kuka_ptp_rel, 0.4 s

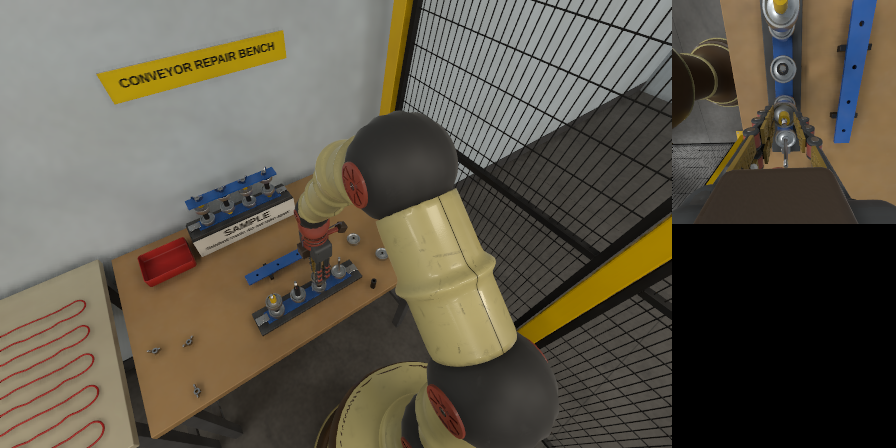R joints -10 8 38 102 0 32 -96, 503 80 124, 0 0 -100, 96 27 0, 32. Torso joints 272. Base. Camera 50 170 937, 59 -19 -79, -30 -95 0

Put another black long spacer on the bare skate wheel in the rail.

PTP_REL {A1 5.09, A2 -4.88, A3 -1.76, A4 2.92, A5 0.06, A6 3.73, A7 -5.14}
